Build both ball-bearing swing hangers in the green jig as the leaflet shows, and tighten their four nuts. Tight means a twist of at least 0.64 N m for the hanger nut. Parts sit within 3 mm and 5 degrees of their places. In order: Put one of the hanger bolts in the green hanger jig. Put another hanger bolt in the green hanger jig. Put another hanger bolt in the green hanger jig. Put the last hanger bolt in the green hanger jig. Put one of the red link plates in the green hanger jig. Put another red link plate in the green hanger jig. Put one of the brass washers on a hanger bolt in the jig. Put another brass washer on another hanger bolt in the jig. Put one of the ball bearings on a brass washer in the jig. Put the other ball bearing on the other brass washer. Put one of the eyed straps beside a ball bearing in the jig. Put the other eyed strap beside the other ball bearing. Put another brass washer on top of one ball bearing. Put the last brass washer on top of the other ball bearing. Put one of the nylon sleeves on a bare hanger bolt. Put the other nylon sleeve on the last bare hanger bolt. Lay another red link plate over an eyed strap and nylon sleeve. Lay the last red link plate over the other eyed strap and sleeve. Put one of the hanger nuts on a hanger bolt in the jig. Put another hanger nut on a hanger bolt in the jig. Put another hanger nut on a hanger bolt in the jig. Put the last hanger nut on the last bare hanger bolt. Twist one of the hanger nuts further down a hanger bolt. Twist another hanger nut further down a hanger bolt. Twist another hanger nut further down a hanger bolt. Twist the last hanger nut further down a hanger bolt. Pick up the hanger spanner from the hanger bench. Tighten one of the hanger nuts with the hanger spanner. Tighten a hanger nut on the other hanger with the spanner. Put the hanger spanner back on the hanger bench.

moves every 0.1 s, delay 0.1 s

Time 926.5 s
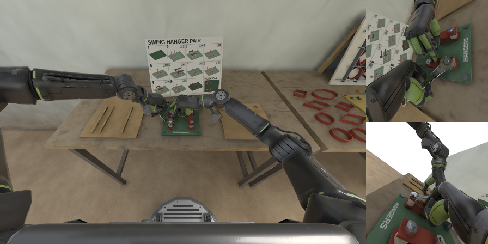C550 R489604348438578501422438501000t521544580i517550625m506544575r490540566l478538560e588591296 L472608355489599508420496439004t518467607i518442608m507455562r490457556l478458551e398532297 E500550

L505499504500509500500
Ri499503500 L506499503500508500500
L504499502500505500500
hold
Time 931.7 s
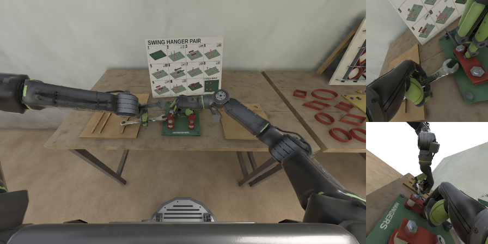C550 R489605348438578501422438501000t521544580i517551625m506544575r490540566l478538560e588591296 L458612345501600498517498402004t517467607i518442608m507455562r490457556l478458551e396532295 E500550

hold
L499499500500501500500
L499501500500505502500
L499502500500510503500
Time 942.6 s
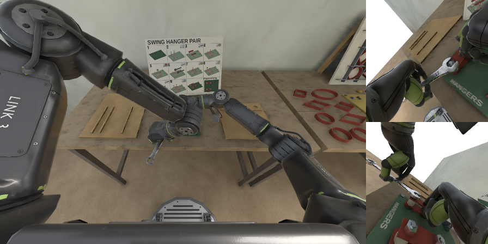C550 R489604348438578501422438501000t521544580i517551625m506544575r490540566l478538560e588591296 L480608319495600505593506464004t517467606i518441608m507455563r490457556l478458551e446518308 E500550

L499499500501499501500e508495498
L500499499501498503500e517490495
L500499499501498504500e522487492
L500499500501499504500e521487491
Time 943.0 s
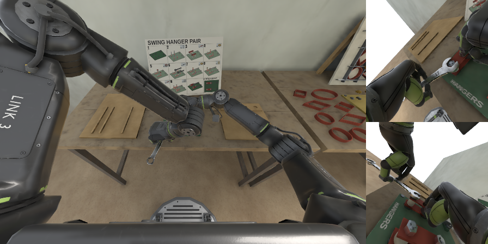C550 R489605348438578501422438501000t521544580i517551625m506544575r490540566l478538560e588591296 L480609319491599506594511466004t517467606i518441608m507455563r490457556l478458551e451514306 E500550

L499499500501499503500
L498499500499499501500e499504502
L498500500498499500500e492509506
L498499500498499500500e492510506
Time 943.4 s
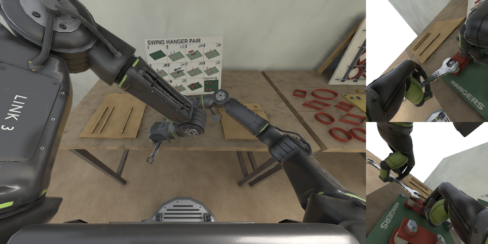C550 R489605348438578501422438501000t521544580i517551625m506544575r490540566l478538560e587591296 L480609319488599505594513468004t517467606i518441608m507455563r490457556l478458551e453514306 E500550

L499499500498498498500e489508505
L499499499497498495500
L498499500498500496500
L497499500498503498500
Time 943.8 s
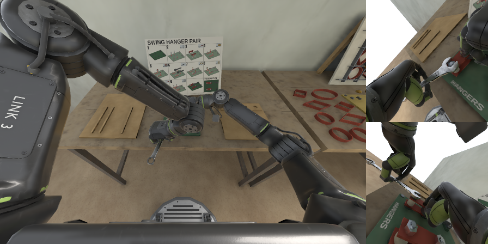C550 R489605348438578501422438501000t521544580i517551625m506544575r490540566l478538560e588591296 L480609319493600502595507468004t517467606i518441608m507455563r490457556l478458551e448516308 E500550

L497499501499504499500
L497499501499504499500e492502501
L496499501499504500500
L496500501499504500500e493505502
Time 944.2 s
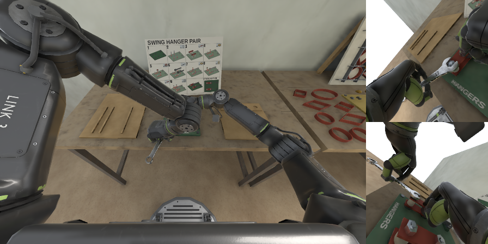C550 R489605348438578501422438501000t521544580i517551625m506544575r490540566l478538560e588591296 L479609319494600500593506463004t517467606i518441608m507455563r490457556l478458551e445517308 E500550

Le494505502
hold
hold
hold
L497499501500503500500
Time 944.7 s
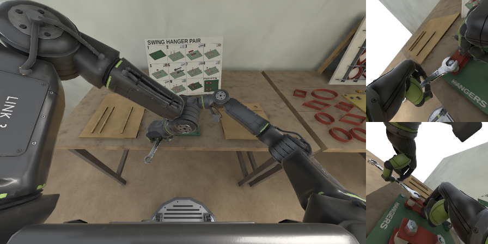C550 R489604348438578501422438501000t521544580i517551625m506544575r490540566l478538560e588591296 L479609320494600500592506461004t517467606i518441608m507455563r490457556l478458551e444518309 E500550

L495499502499506500500
L494499502499506501500e492502501
L495499502499504501500e491505502
L498499500498500500500e495508503
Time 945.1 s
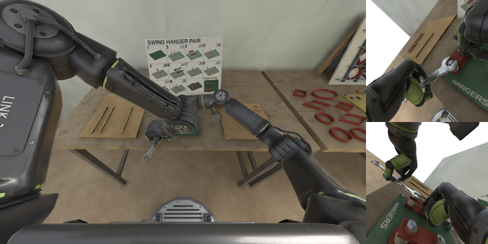C550 R489605348438578502422438501000t521544580i517551625m506544575r490540566l478538560e587591297 L477609320493600500589506454004t517467606i518441608m507455563r490457556l478458551e441519309 E500550

Ri500500499 L501499499498497500500e497510504
L498500501498501501500e497506502
L494500503499506501500
L493499503499509500500
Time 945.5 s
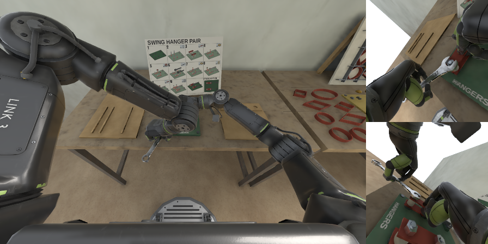C550 R489604348438578501422438501000t521544580i517550625m506544575r490540566l478538560e588591296 L477608320492600497588506453004t517467606i518441608m507455563r490457556l478458551e440521310 E500550

L493499503499508500500
L496499502499502501500
L500499500499497501500
L498500502499502500500
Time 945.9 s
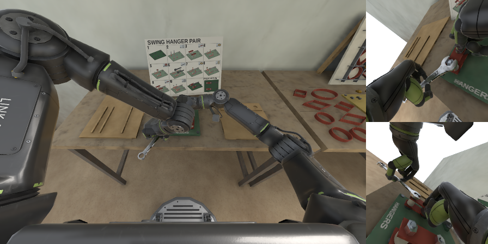C550 R489604348438578502422438501000t521544580i517550625m506544575r490540566l478538560e588591297 L476608321490599496585506447004t517467606i518441608m507455563r490457556l478458551e439521309 E500550

L493500505500510499500
L490499506500512500500e484502499
Ri500501500 L491499506500511500500e482507500
L494499504500507500500e487506500
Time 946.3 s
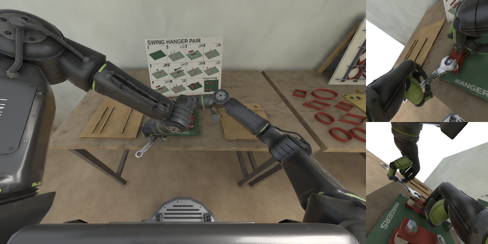C550 R489604349438578502422438501000t521544580i517550625m506544575r490540566l478538560e588591297 L473609323490599497577506436004t517467606i518441608m507455563r490457556l478458551e433522309 E500550

hold
hold
hold
L500500500500498500500
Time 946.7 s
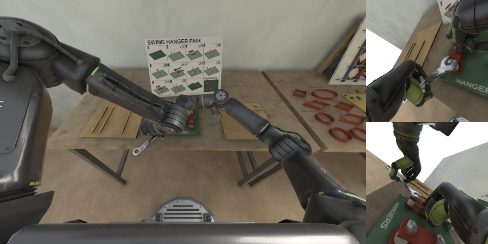C550 R489604348438578502422438501000t521544580i517551625m506544575r490540566l478538560e588591297 L473608323490599497575506434004t517467606i518441608m507455563r490457556l478458551e432522309 E500550

L501500498500496500500
L500499497499496500500
L499499496
L498499497
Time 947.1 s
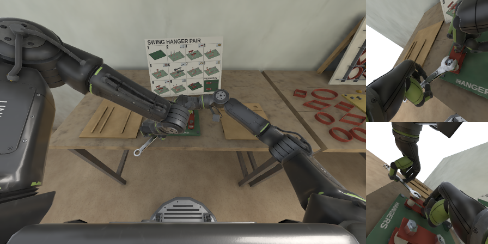C550 R489604348438578501422438501000t521544580i517550625m506544575r490540566l478538560e588591296 L474608322490599496578506438004t517467606i518441608m507455563r490457556l478458551e433523309 E500550

L497500499500501500500
Ri499501500 L499499501
L501499502500499500500
L501499502
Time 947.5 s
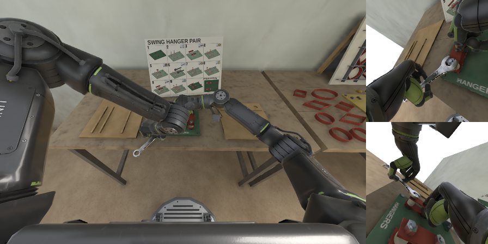C550 R489604348438578501422438501000t521544580i517550625m506544575r490540566l478538560e588591297 L473608322489599496578506437004t517467606i518441608m507455563r490457556l478458551e433523310 E500550

hold
hold
L502499501499498498500t503480488i504520486
Ri499502500 L503499500498496497500t504479486i505522484
L501499501499499499500t504477486i505523484
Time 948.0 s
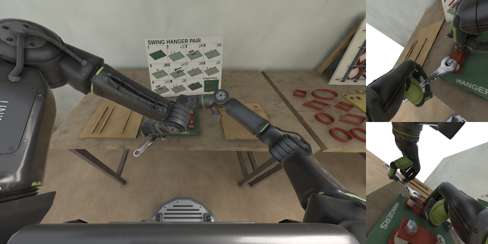C550 R489604348438578502422438501000t521544580i517551625m506544575r490540566l478538560e588591297 L475608322492600495580503440004t517467606i519441608m507455563r490457556l478458551e433523310 E500550

L497499502501503503500
L496499502502505504500
L497499502502504503500
L499500501501501502500
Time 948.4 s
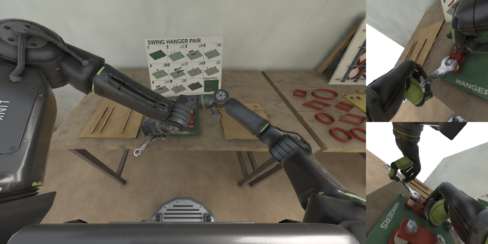C550 R489604348438578502422438501000t521544580i517551625m506544575r490540566l478538560e588591297 L473608323487599497577508437004t517467606i518441608m507455563r490457556l478458551e434523310 E500550

L501500499500497501500
L502500498500495500500
L502499499500496500500
Ri500501500 L499499500498500499500
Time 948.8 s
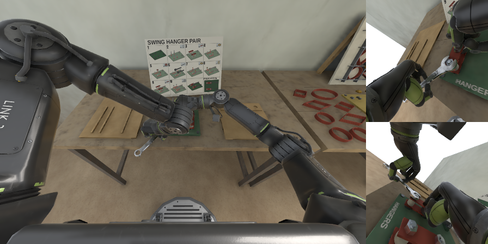C550 R489604348438578501422438501000t521544580i517551625m506544575r490540566l478538560e588591296 L474608322486599497580509440004t517467606i518441608m507455563r490457556l478458551e436523310 E500550

L497499502497503497500
Ri500500499 L496499502497505496500
L497499502498504497500
L499499501499500500500
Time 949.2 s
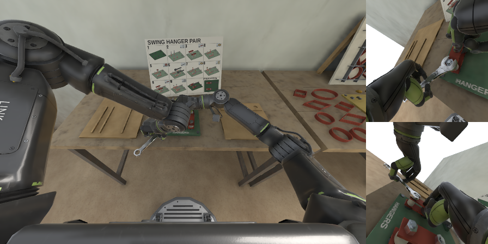C550 R489604348438578502422438501000t521544580i517551625m506544575r490540566l478538560e588591297 L474608322490599494577504437004t517467606i518441608m507455563r490457556l478458551e432523310 E500550

L501499499501497502500
L501500499501497502500
hold
hold
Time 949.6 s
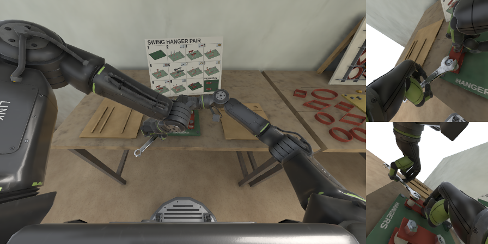C550 R489604348438578501422438501000t521544580i517551625m506544575r490540566l478538560e588591297 L474608322488599494579506439004t517467606i518441608m507455563r490457556l478458551e434524310 E500550

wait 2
L499498500
L498497501500501500500
L496498503500506500500
L494499505500510500500
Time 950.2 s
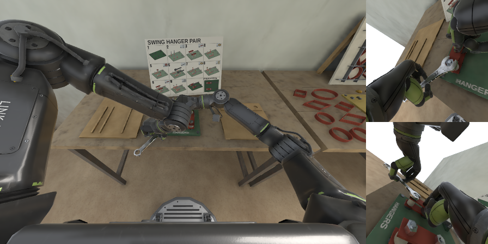C550 R489604348438578501422438501000t521544580i517551625m506544575r490540566l478538560e588591297 L474608322488599494578506437004t517467606i518441608m507455563r490457556l478458551e433523310 E500550

L492499506500512500500
L492499507500512500500
L494499506500507500500
hold
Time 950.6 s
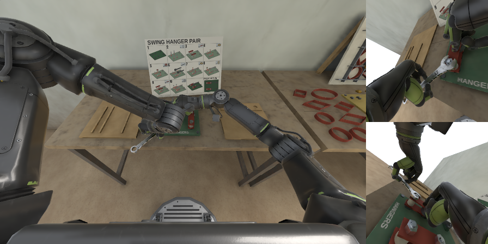C550 R489604349438578502422438501000t521544580i517551625m506544575r490540566l478538560e588591297 L471608324487599496566506425004t518467606i518441608m507455563r490457556l478458551e428522309 E500550

L497499503500501500500
hold
L498499502
L498499502
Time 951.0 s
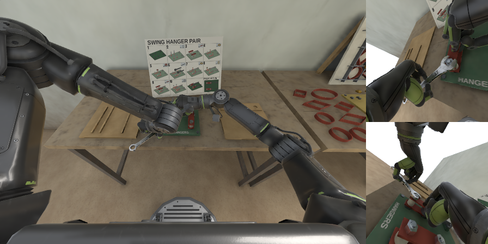C550 R489604349438578502422438501000t521544580i517551625m506544575r490540566l478538560e588591297 L471608325487599496565506424004t518467606i518441608m507455563r490457556l478458551e428522308 E500550

L495499505500505500500
L493499508500510500500e489495495
L494499507500508500500e492495496
hold
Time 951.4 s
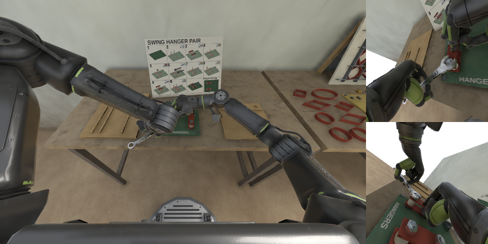C550 R489604349438578502422438501000t521544580i517550625m506544575r490540566l478538560e588591297 L470608326487599498557506418004t518467607i518441608m507455563r490457556l478458551e425521307 E500550

hold
hold
hold
L496499506500505500500
L494499508500509500500
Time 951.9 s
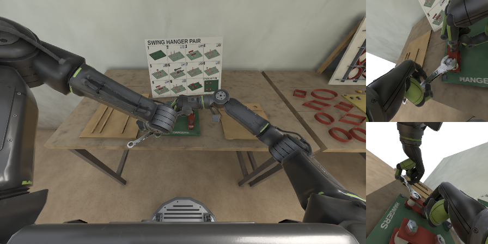C550 R489604349438578502422438501000t521544580i517551625m506544575r490540566l478538560e588591297 L469608327487599498555506417004t518467607i518442608m507455563r490457556l478458551e424521307 E500550

L495499507500507500500
hold
hold
hold
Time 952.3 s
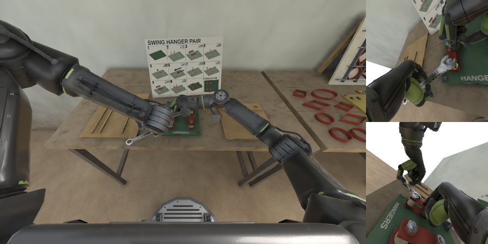C550 R489604349438578502422438501000t521544580i517550625m506544575r490540566l478538560e588591297 L469608328486599499549506413004t518467607i518442608m507455563r490457556l478458551e422521306 E500550

hold
Ri500501500 L496499506500504499500
L495499509500508500500
L496499507500506500500
hold
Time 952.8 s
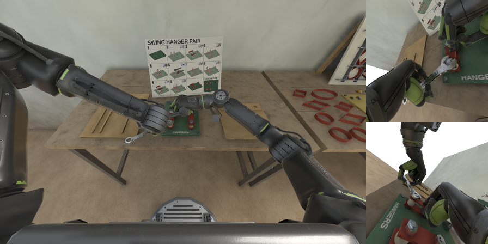C550 R489604349438578502422438501000t521544580i517550625m506544575r490540566l478538560e588591297 L468608329487599499543505410004t518467607i518442608m507455563r490457556l478458551e420521305 E500550

L498499504
Lt502476485
L498499504500501500500
L497499505500503500500
L497498507501505500500
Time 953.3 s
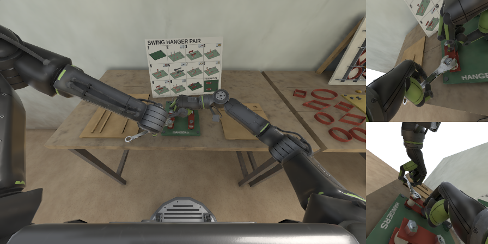C550 R489604349438578502422438501000t521544580i517551625m506544575r490540566l478538560e588591297 L467608330487599499540505409004t518467607i518442608m507455563r490457556l478458551e418521305 E500550

Ri499501500 L497498507501504500500
L498499505500502500500
hold
hold
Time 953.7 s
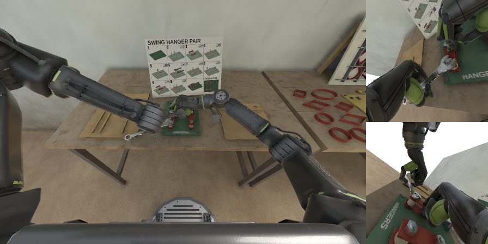C550 R489604349438578502422438501000t521544580i517551625m506544575r490540566l478538560e588591297 L467608330487599500537505407004t518467607i518442608m507455563r490457556l478458551e417521304 E500550

hold
L497499506500503500500
Ri499502500 L497499507500505500500
L497498506
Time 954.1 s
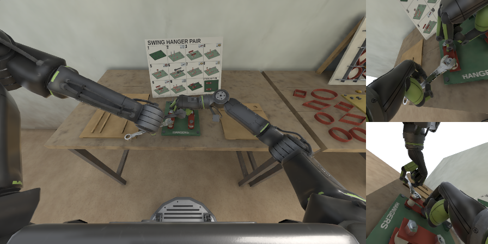C550 R489604349438578502422438501000t521544580i517551625m506544575r490540566l478538560e588591297 L467608331487599501533505406004t518467607i518442608m507455563r490457556l478458551e416521304 E500550

L498498505
hold
hold
L498499506500503500500
L497499507500505500500e495497496
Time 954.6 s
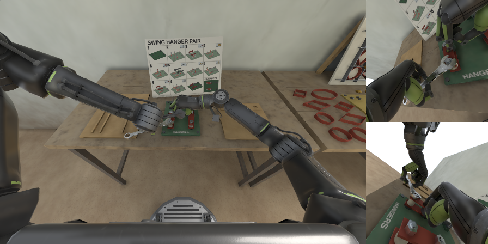C550 R489604349438578502422438501000t521544580i517551625m506544575r490540566l478538560e588591297 L467608331487599501532505405004t518467607i518442608m507455563r490457556l478458551e415521303 E500550

Ri500501500 Le497497497
L498498505501501500500
hold
hold
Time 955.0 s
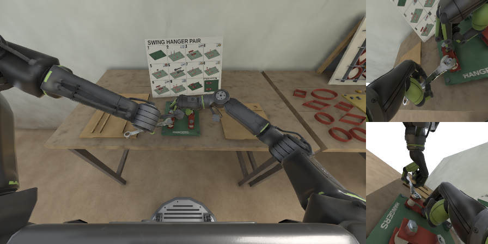C550 R489604349438578502422438501000t521544580i517551625m506544575r490540566l478538560e588591297 L466608332487599502528505404004t518467607i518442608m507455563r490457556l478458551e414520303 E500550

hold
L498499506500503500500
L498499508500505500500
L498499507500504500500
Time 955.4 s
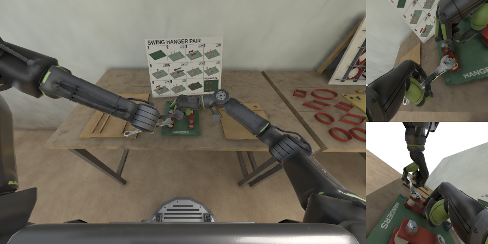C550 R489604349438578502422438501000t521544580i517551625m506544575r490540566l478538560e588591297 L466608333487599502523505403004t518467607i518442608m507455563r490457556l478458551e413520302 E500550

hold
hold
L498499506500503499500
L498498508500505499500e490505497
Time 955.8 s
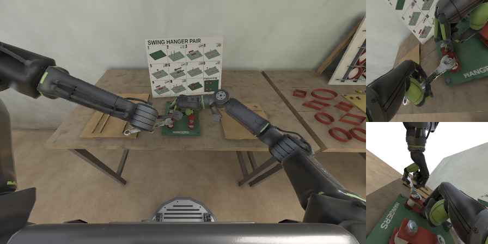C550 R489604349438578502422438501000t521544580i517551625m506544575r490540566l478538560e588591297 L466608334487599502521505402004t518467607i518442608m507455563r490457556l478458551e412520302 E500550

L498498507500503500500t501476484
hold
hold
L498499509500506500500e489508497
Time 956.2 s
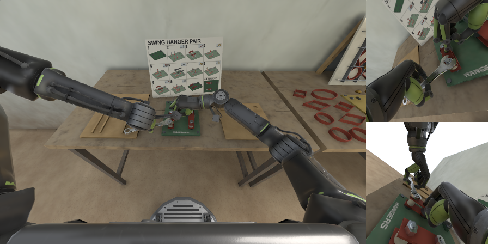C550 R489605349438578502422438501000t521544580i517551625m506544575r490540566l478538560e588591297 L466608334487599503518505402004t518467607i518442608m507455563r490457556l478458551e410522302 E500550

L497499512500511500500e481513494
L498498511501508500500e485508495
L499498507501503500500
hold
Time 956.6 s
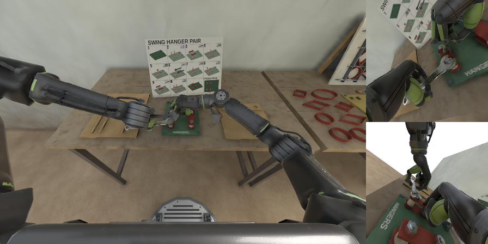C550 R489604349438578502422438501000t521544580i517550625m506544575r490540566l478538560e588591297 L466608337487599504507505400004t518467607i518442608m507455563r490457556l478458551e405525300 E500550

hold
L499499510500507500500
L499499514500512500500
L499498512500509500500
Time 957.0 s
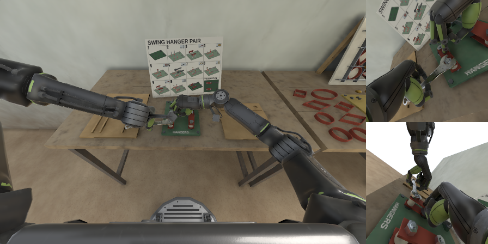C550 R489604349438578502422438501000t521544580i517550625m506544575r490540566l478538560e588591297 L465608339488599505499505400004t518467607i518442608m507455563r490457556l478458551e403526299 E500550

Ri499502500
hold
hold
L500498510500507499500e491506496
L500498515500513499500e485511493
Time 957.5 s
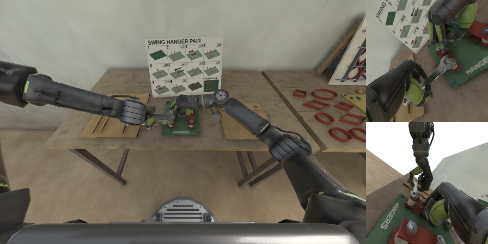C550 R489604349438578502422438501000t521544580i517550625m506544575r490540566l478538560e588591297 L465608339488599505494505400004t518467607i518442608m507455563r490457556l478458551e401527298 E500550

L500498513501510500500e489508495
hold
Ri499503500
hold
